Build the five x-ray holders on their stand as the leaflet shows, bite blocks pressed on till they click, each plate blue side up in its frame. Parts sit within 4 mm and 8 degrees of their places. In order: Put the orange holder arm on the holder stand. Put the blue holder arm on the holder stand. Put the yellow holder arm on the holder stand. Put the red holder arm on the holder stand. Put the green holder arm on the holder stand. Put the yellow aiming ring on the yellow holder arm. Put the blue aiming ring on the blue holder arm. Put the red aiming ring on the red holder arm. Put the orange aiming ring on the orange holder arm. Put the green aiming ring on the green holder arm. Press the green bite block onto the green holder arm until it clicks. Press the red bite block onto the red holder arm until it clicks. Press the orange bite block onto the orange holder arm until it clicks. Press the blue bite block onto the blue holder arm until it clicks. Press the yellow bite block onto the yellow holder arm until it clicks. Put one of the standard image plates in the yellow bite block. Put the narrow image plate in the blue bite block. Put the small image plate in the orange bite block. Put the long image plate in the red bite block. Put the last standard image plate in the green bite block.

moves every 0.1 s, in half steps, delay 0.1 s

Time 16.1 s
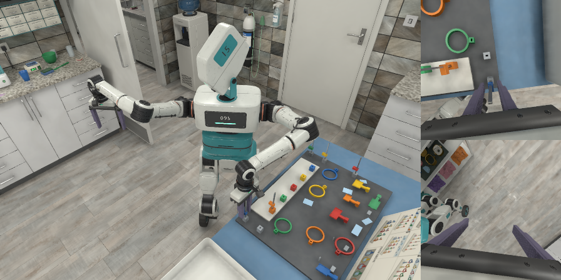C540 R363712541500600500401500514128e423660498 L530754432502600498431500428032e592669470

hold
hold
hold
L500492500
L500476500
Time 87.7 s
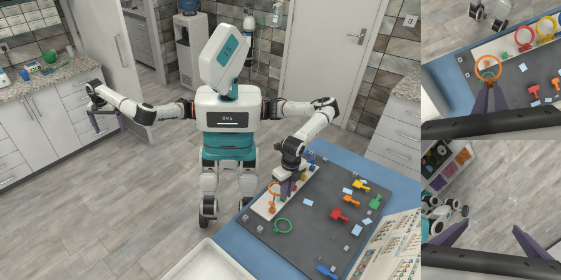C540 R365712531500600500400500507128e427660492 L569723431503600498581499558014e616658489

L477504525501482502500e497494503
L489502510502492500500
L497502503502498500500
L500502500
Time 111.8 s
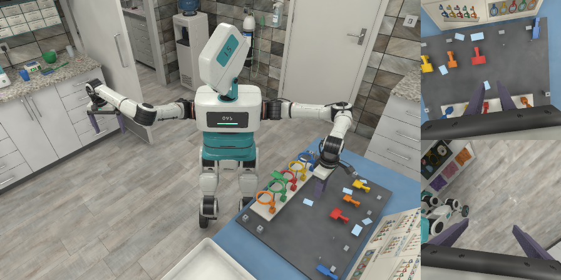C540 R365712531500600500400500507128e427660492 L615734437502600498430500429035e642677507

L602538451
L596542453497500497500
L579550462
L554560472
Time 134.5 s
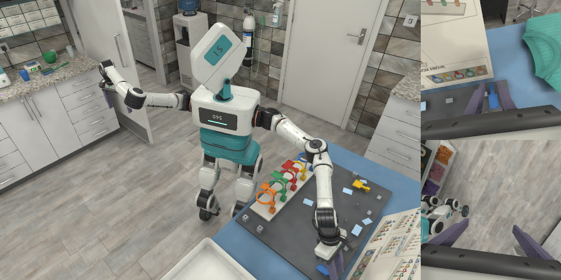C540 R363712584500600500408500540128e409660526 L608755364527592472427500431035e602687457

hold
hold
L502500500
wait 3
L498510500
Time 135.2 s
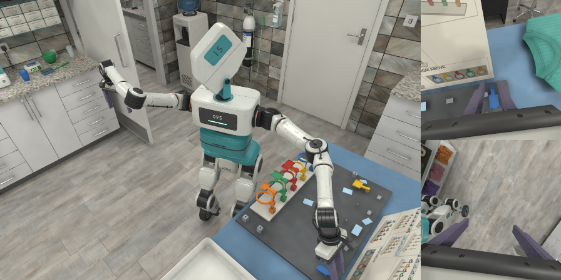C540 R363712584500600500408500540128e409660526 L608755364527592472427500431035e603687457

L498520500
L498528500
L498532500
L498526500
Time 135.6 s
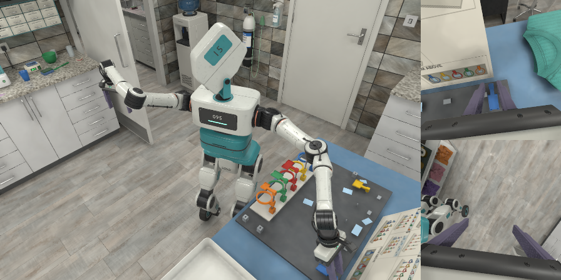C540 R363712584500600500408500540128e409660526 L608760364527592472428500431035e602690457

L500518500
L500508500
hold
hold
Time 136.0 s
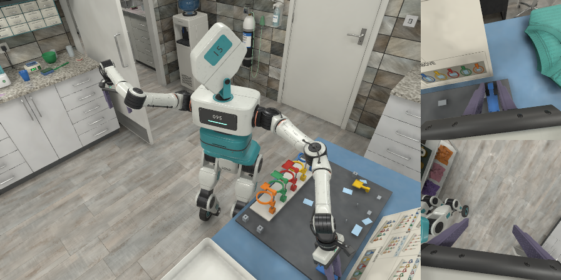C540 R363712584500600500408500540128e409660526 L608763364527592472428500431035e602691457

L500500502500500502466
hold
hold
hold
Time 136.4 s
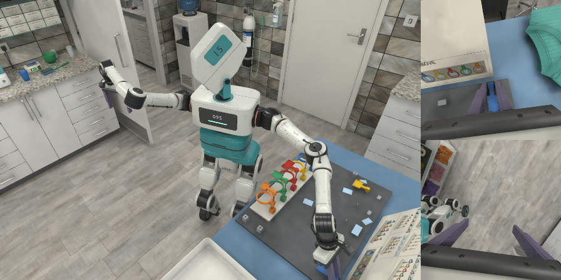C540 R363712584500600500408500540128e409660526 L608763365526592472428499431015e603691457

hold
hold
L500490500
L500474500
L497448505500502500500
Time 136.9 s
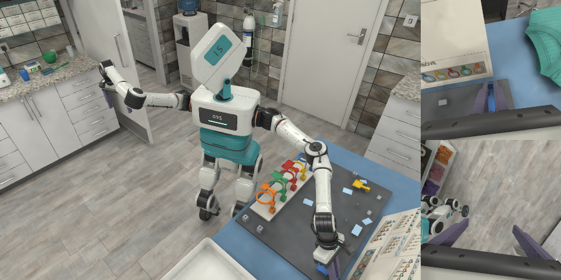C540 R363712584500600500408500540128e409660526 L608760364526592472428499431015e603689457

L493422513
L485406527502506499500e522452520
L474408547506512499500
L464420565506516501500
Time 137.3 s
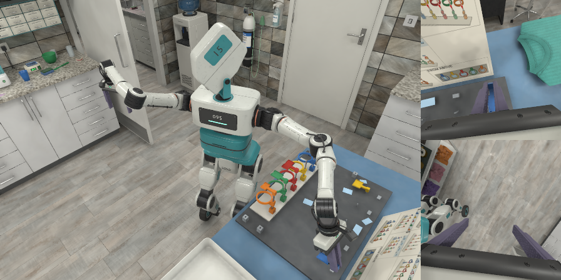C540 R363712584500600500408500540128e409660526 L604742370525593472424500435015e609681462

L458438578508518502500
L452456589508520502500
L446472594508522502500
L445480598510522502500
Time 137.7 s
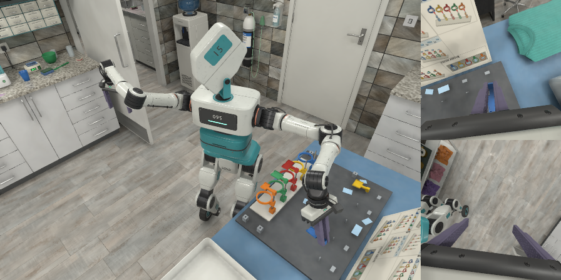C540 R363712584500600500408500540128e409660526 L594731389520594471415502448015e620679471

L445482600510522502500
L445482600509522504500
L445484600509524504500
L445484600511524505500
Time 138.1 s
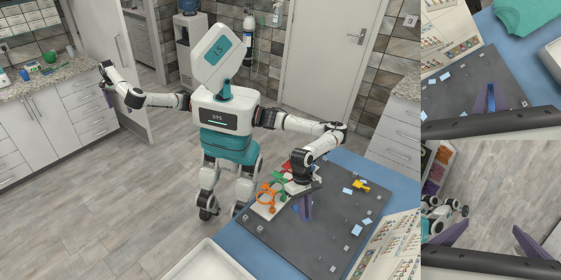C540 R363712584500600500408500540128e409660526 L582727411513595473407502464015e627682478

L443484599509522504500e511496515
L443484599509520504500
L444482602509520504500
L445484598509520504500
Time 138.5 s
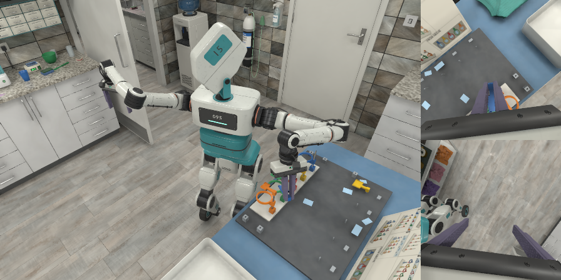C540 R363712584500600500408500540128e409660526 L570722432506597476402501479015e629681481

L449486591507516504500
L460488573505512503500
L474492549506508501500
L483496527
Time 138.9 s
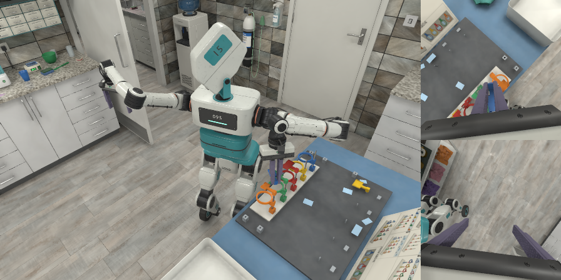C540 R363712584500600500408500540128e409660526 L562720447503598478401500488015e629679480

L491498510504502501500
hold
hold
B500500501
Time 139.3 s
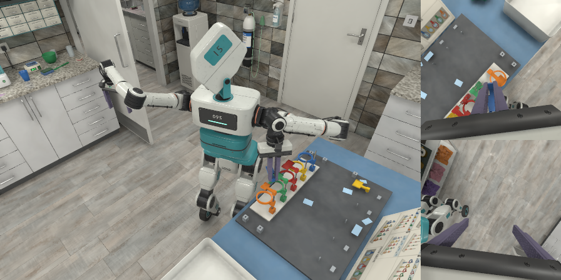C540 R363712584500600500408500540128e409660526 L561719449502598480401500490015e628678480

B500500507
B500500517
B500500529
R500500498 L502502500 B500500541
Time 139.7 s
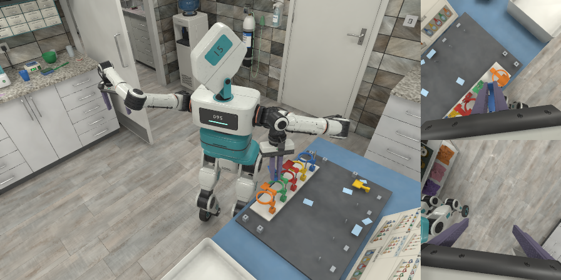C540 R362712578500600500407500537128e410660524 L565719451503598480401500486015e630678482

L504502501 B500500552
R500500498 B500500560
R500498498 B500500567
B500500572
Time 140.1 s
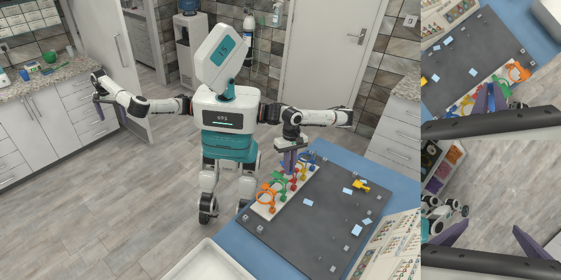C540 R362712548500600500402500519128e420660502 L586720462506598481406500467015e644679507

R500500498 B500500575
B500500575
B500500574
B500500571
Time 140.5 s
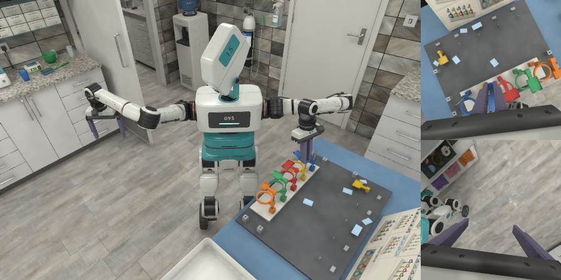C540 R368712516500600500400500498128e432660486 L604720478510598483414500449015e652679530

B500500566
B500500558
R500500502 B500500549
B500500538
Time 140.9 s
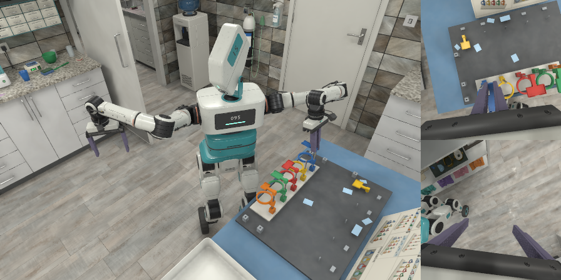C540 R380712488500600500402500479128e449660470 L619720496513598485425500433015e656679558

R498500501 B500500527
R498500501 L498498500 B500500515
R498500501 L499498498
L499500498
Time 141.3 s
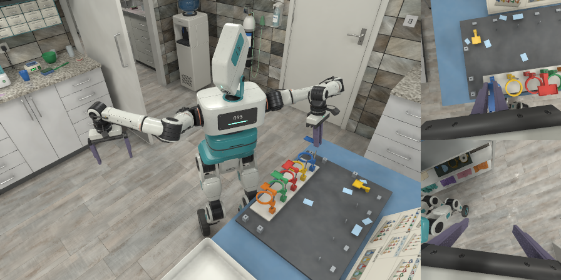C540 R385712479500600500404500472128e457660464 L623720503514598486430500428015e655678570

hold
hold
hold
L500510500
L500520498
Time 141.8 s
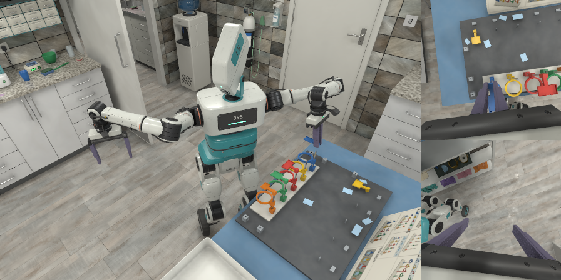C540 R385712479500600500404500472128e457660465 L623720503514598486430500428015e655679569

L500524498
L500526498
L500528498
L500526500
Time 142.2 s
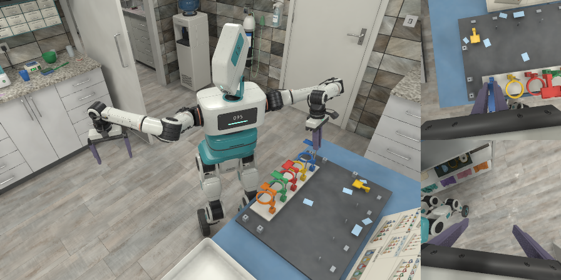C540 R385712479500600500404500472128e457660465 L623725502514598486430500428015e656680570

L500524500
L500524500
L502522499
L500524500
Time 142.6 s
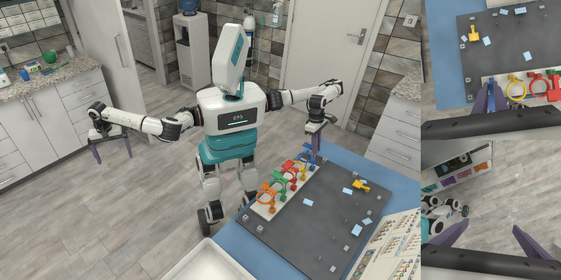C540 R385712479500600500404500472128e457660465 L623730502515598486430500428015e656682571

L502524500
L502524500
hold
hold
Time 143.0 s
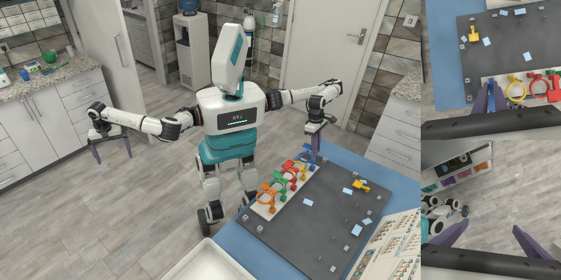C540 R385712480500600500404500472128e457660465 L623730502515598485430500428015e656683571

L502514500
L502504500
L501494502
L500488502
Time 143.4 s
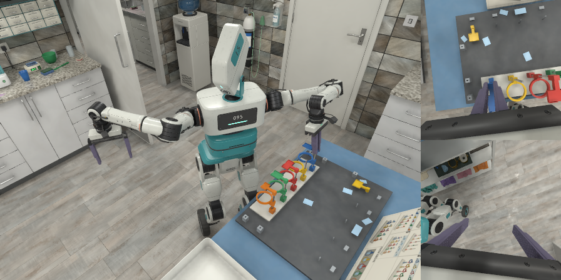C540 R385712479500600500404500472128e457660465 L623730502514598486430500428015e656683571

L498488501
hold
hold
hold
L500502502
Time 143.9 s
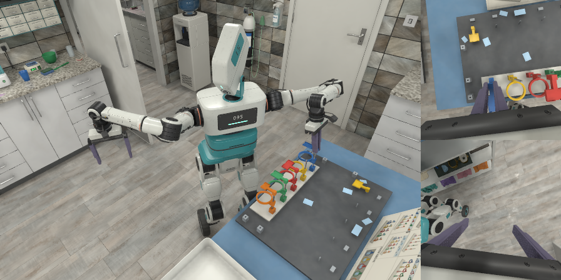C540 R385712479500600500404500472128e457660465 L623728502515598486430500428015e656682570

L500506500
L500510500
L500510500
hold
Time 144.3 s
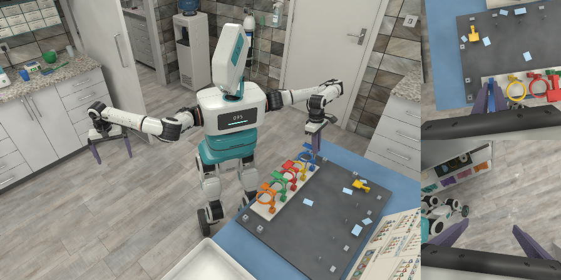C540 R385712479500600500404500472128e457660465 L623730502514598486430500428015e656683570

hold
hold
L500502502500500500520
hold
hold
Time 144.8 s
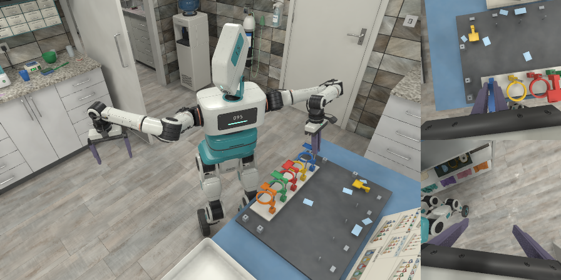C540 R385712479500600500404500472128e457660465 L623730502515598485430500428015e656683571

L500502500
hold
hold
L500492500
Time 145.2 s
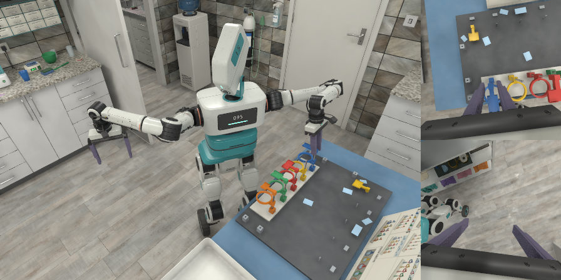C540 R385712479500600500404500472128e457660465 L623730502515598486430500428035e656683571

L500476500502500500500
L507462496
L517452488501500502500
L532462479e497484495
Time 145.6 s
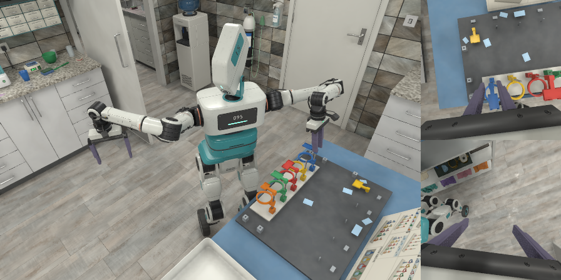C540 R385712479500600500404500472128e457660465 L624724501514598487430500428035e656681569

L549488469503500503500
L563518460503500503500
L576544450503500503500
L585556447503500503500
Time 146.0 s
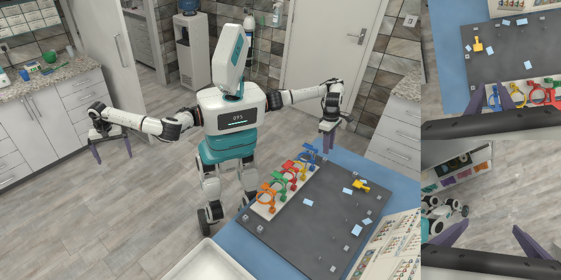C540 R385712479500600500404500472128e457660465 L636724494511599489430500428035e656680568

L587560445503500503500
L585562445503500503500
L585560445501500502500
L587560445502500500500e494496455
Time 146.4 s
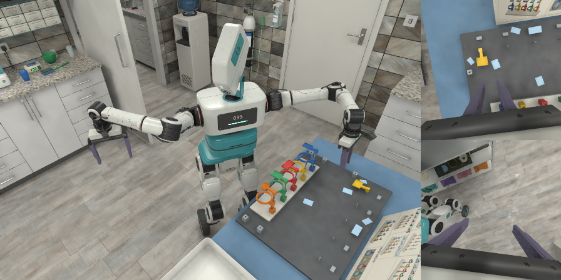C540 R385712479500600500404500472128e457660465 L657738480507600493430500428035e656682559

L587560445502500500500
L581556448502500500500
L571550453501500502500
L554538464
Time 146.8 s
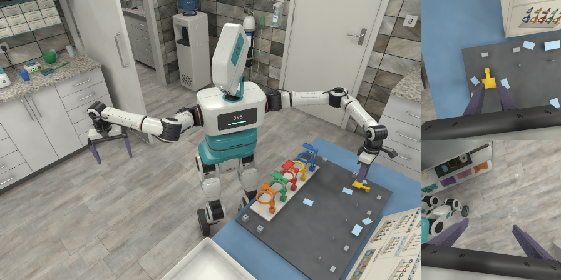C540 R385712479500600500404500472128e457660465 L672749471504600496430500428035e654682549

L535526475
L520514486
hold
hold
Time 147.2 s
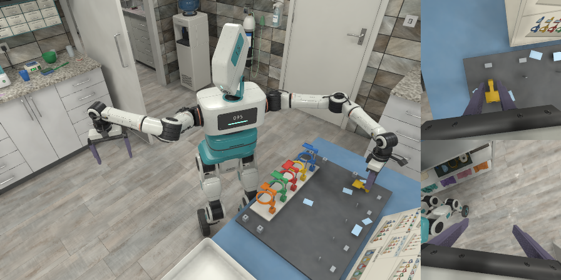C540 R385712479500600500404500472128e457660465 L679754466504600496430500428035e652684540

hold
hold
L502510500
L502520499502500500500
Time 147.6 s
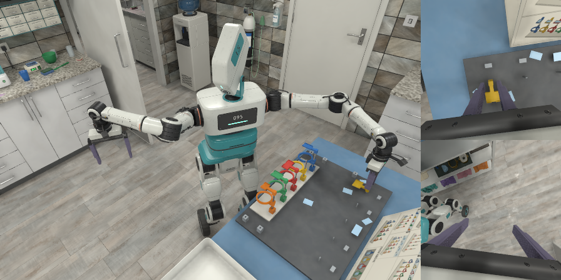C540 R385712479500600500404500472128e457660465 L679754466504600495430500428035e652684540

L502528499
L500530498
L500526500
L500518500
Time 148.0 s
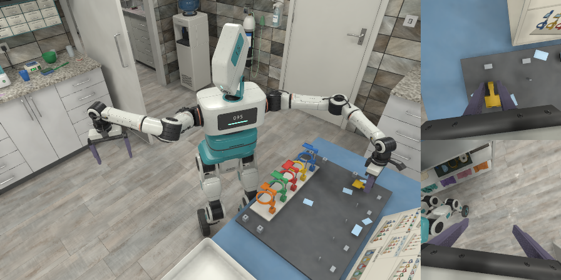C540 R385712479500600500404500472128e457660465 L680760466504600496430500428035e652687539

hold
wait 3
L500500500500500500466
hold
hold
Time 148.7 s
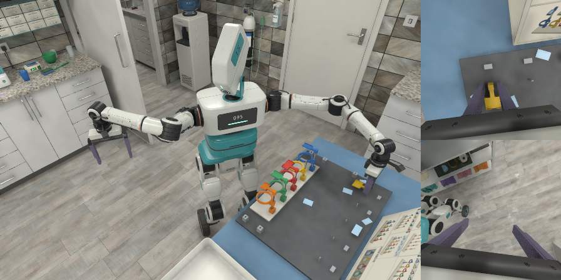C540 R385712479500600500404500472128e457660465 L680761466504600496430500428035e652687539

hold
hold
hold
L500498500
L500482500
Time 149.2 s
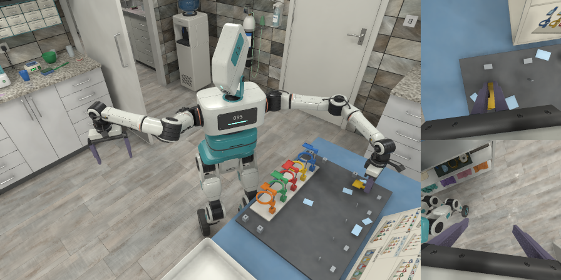C540 R385712479500600500404500472128e457660465 L680761466504600496430500428015e652687539

L498460501
L487430503
L476408506502500500500
L456404512
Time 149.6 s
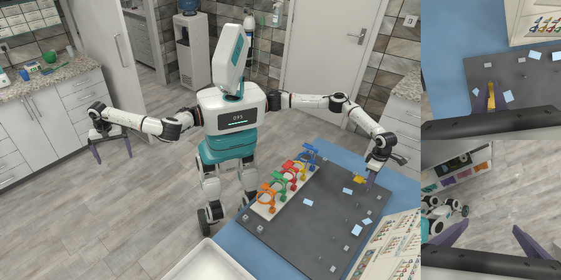C540 R385712479500600500404500472128e457660465 L678750466504600496430500428015e652684540

L434414519e502464525
L416434525e503468532
L403452528503500503500
L394468530
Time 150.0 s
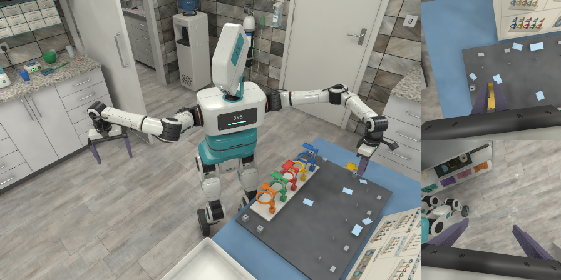C540 R385712479500600500404500472128e457660465 L662733470505600496430501428015e652677546

L390480531503500503500
L387486532
L387486532503500503500
L387486532e494480499
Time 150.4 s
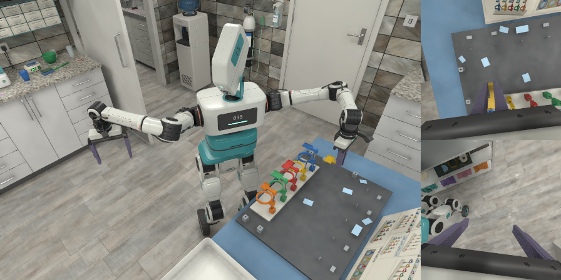C540 R385712479500600500404500472128e457660465 L636727478505600498430502428015e652674551

L388488530503500503500
L394488528
L405488526
L429492520
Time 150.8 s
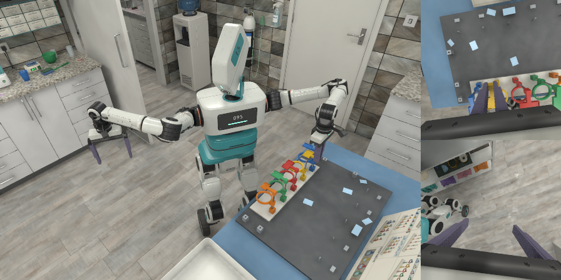C540 R385712479500600500404500472128e457660465 L613724484505600499430502428015e650669548

L456496512
L478498505
L492500500501500502500
hold
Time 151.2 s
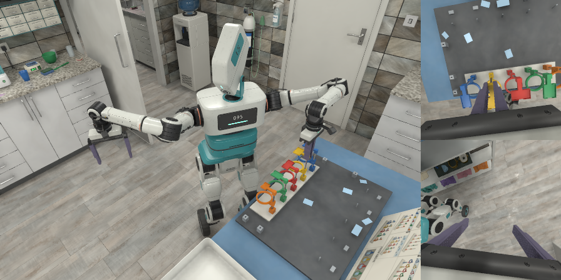C540 R385712479500600500404500472128e457660465 L607724486504600499430502428015e649668546

hold
hold
hold
L500510502498500501500
L500518502497500503500
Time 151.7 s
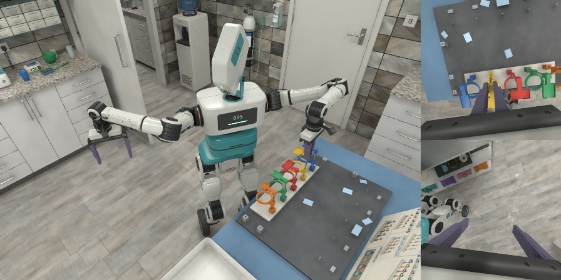C540 R385712479500600500404500472128e457660465 L607725486503600499430501428015e650669546

L502522500
L504522501
L502524500e503504505
L502524500e503502505
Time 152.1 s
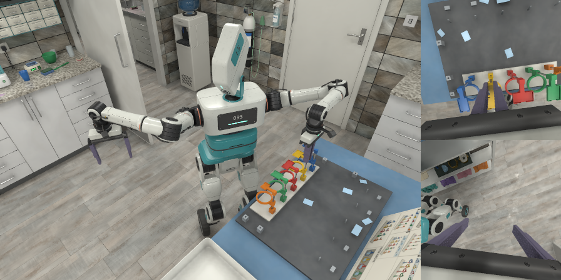C540 R385712479500600500404500472128e457660465 L608730486502600499430500428015e651671547

L502520500
L501526502
hold
L502526500
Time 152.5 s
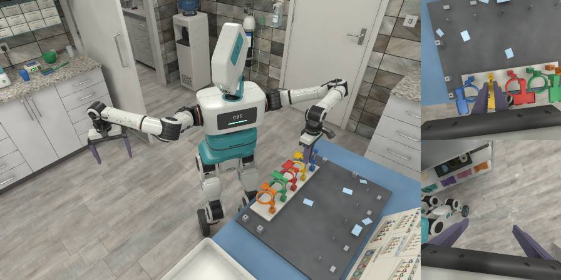C540 R385712480500600500404500472128e457660465 L608730486502600497430500428015e651671548

hold
hold
L501516502
L501506502
L501496502
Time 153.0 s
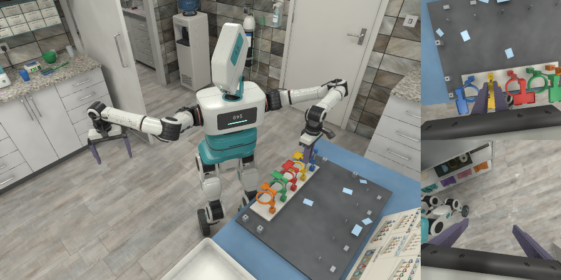C540 R385712479500600500404500472128e457660465 L608730486502600498430500428015e651671548

L501488502
L500488502
hold
hold
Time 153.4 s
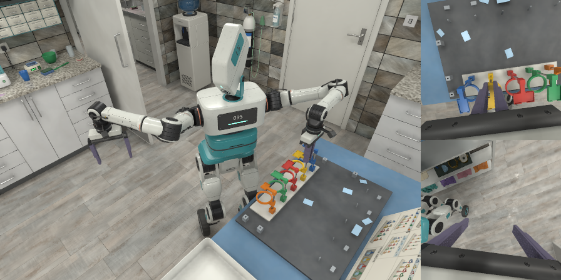C540 R385712479500600500404500472128e457660465 L608729486502600498430499428015e651670548

L500502500
L500506500
L502510500
L502510500
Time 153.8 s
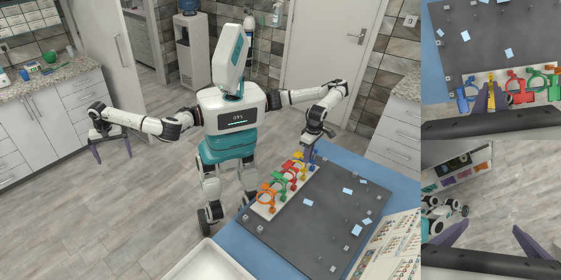C540 R385712479500600500404500472128e457660465 L608730486501600498430500428015e651671548

hold
hold
L500504502500500500531
hold
hold
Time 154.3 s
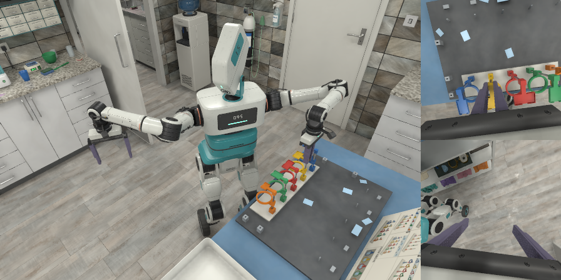C540 R385712479500600500404500472128e457660465 L608730486501600498430499428015e651671548

hold
L500502500
hold
L500496498
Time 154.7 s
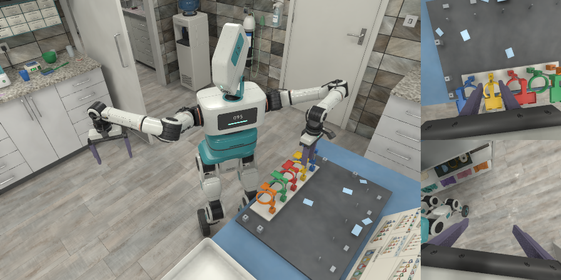C540 R385712479500600500404500472128e457660465 L608731487501600498430500428046e651671548

L508484492
L518472484
L537464474499496496500
L556466464496494491500
